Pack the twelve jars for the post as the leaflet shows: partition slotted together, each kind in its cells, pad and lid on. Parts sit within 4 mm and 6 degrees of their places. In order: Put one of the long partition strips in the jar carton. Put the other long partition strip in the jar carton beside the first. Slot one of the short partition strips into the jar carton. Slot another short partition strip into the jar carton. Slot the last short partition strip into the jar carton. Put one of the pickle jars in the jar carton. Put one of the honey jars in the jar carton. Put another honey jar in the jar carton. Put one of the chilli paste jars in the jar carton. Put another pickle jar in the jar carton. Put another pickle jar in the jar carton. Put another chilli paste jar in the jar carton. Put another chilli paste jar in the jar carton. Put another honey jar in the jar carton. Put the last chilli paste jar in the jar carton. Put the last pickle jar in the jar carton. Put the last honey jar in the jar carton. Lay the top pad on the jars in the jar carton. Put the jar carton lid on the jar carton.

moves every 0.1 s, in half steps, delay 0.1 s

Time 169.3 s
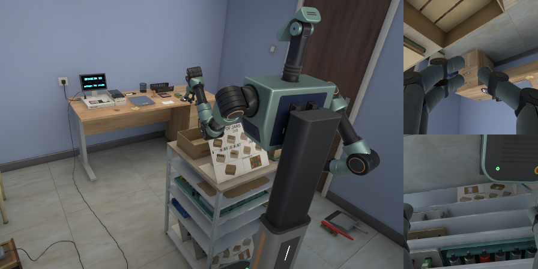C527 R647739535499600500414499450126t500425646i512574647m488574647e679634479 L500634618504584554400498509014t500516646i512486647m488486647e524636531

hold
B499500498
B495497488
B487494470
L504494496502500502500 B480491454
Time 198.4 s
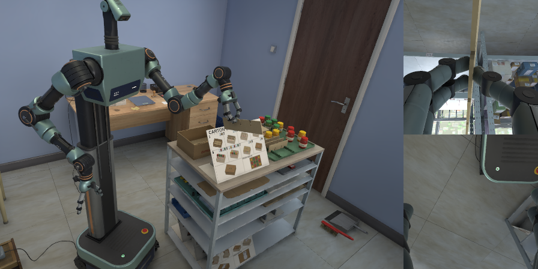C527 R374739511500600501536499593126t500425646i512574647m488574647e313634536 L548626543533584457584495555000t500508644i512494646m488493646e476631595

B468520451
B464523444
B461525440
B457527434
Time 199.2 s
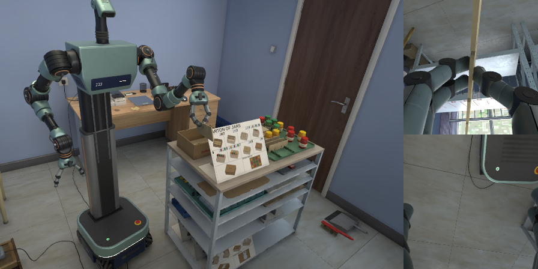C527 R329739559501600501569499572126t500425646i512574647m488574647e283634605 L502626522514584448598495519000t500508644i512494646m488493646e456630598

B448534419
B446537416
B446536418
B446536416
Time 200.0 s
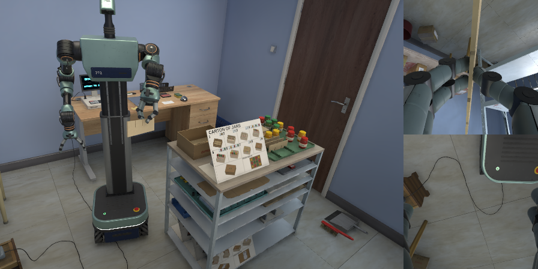C527 R305739640501600500595499530126t500425646i512574647m488574647e286634702 L439627524487584448595495469000t500508644i512494646m488493646e434630613

B454530428
B455529431
B458527436
B462524442
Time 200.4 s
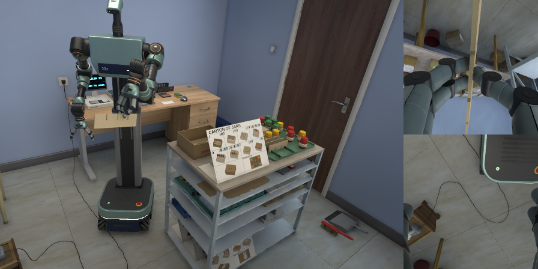C527 R307739676501600500600499509126t500425646i512574647m488574647e302634741 L414626535477584452587495450000t500508644i512494646m488493646e428630622

B465522447
B469519453
B473516459
B478513466
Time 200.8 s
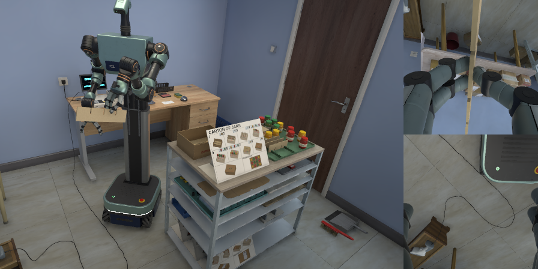C527 R313739701501600499600499495126t500425646i512574647m488574647e317634765 L398626545470584455578495438000t500508644i512494646m488493646e424630629

B482511473
B487508480
B492505488
B496502495
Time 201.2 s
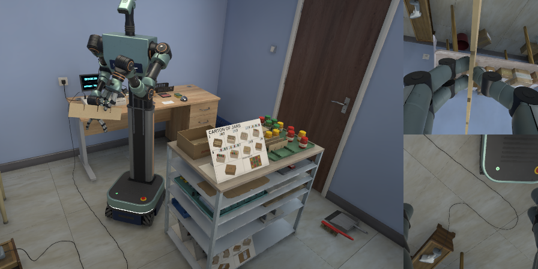C527 R317739711501600499599499488126t500425646i512574647m488574647e325634775 L392626550467584457574495433000t500508644i512494646m488493646e423630632

B497503499
B493506499
B487511498
B481517498
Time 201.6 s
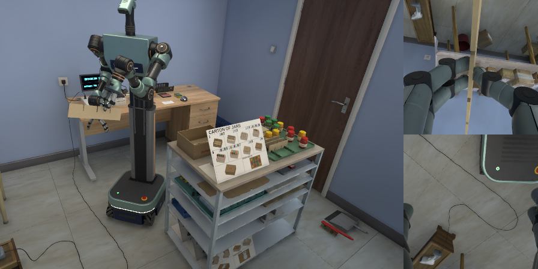C527 R319739713501600500599499488126t500425646i512574647m488574647e329634778 L393627551467585458574495433000t500508644i512494646m488493646e426630635

B475522498
B470526497
B466530496
B462534495
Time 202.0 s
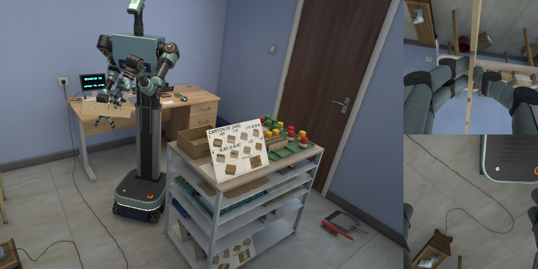C527 R333739724501600500599499487126t500425646i512574647m488574647e343634789 L406626563466584458573495432000t500508644i512494646m488493646e439631644

B458538494
B456540494
B452543494
B450544494
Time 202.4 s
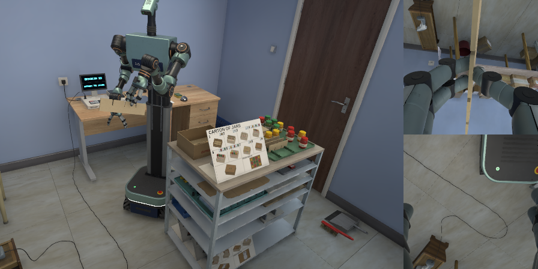C527 R354739740501600500599499485126t500425646i512574647m488574647e365634805 L424626578466584459572495431000t500508644i512494646m488493646e459630659

B448546494
B447547494
B446548493
B446548493
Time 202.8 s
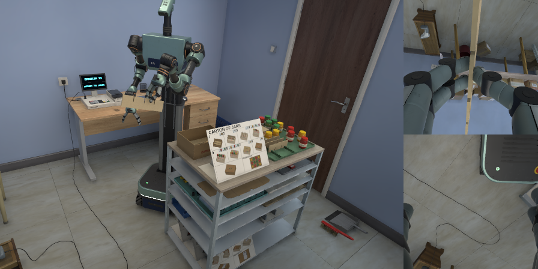C527 R380739760501600500599499483126t500425646i512574647m488574647e392634824 L446627595465584460570495429000t500508644i512494646m488493646e483630676

B449546494
B451544494
B451544494
B455540494
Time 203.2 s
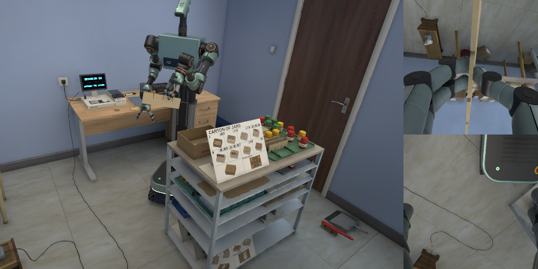C527 R405739777501600500598499481126t500425646i512574647m488574647e418634841 L468626612464584460569496428000t500508644i512494646m488493646e506630692

B458537494
B463533495
B466530496
B470527497
